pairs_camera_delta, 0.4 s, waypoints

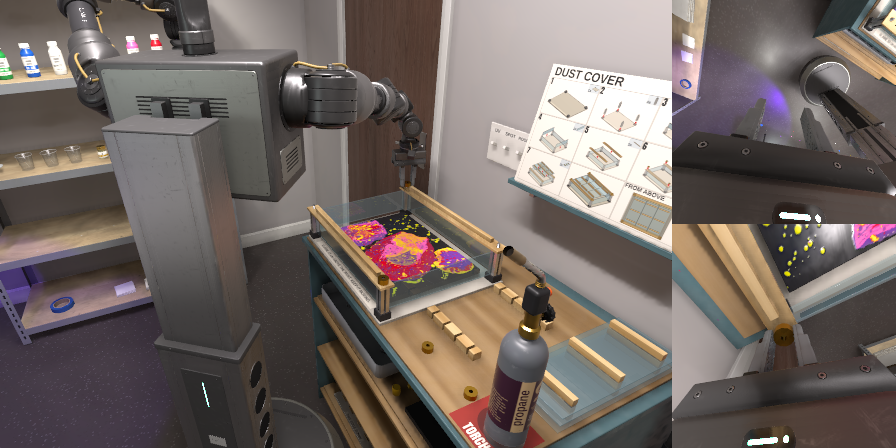R 256 -150 1532, 3 88 48, -99 11 -13, 26. L -449 -396 1346, 3 88 48, 62 36 -70, 50. Base. Camera 1588, -3 -88 -48

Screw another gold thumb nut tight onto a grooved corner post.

R: position x=+0 y=+0 z=+0 rotation rx=+1.1 ry=+31.0 rz=+17.0 grip=+15 | L: position x=-1 y=+0 z=+1 rotation rx=+0.3 ry=+0.2 rz=-0.3 | base forward=+0 left=+0 turn_left=+0.0
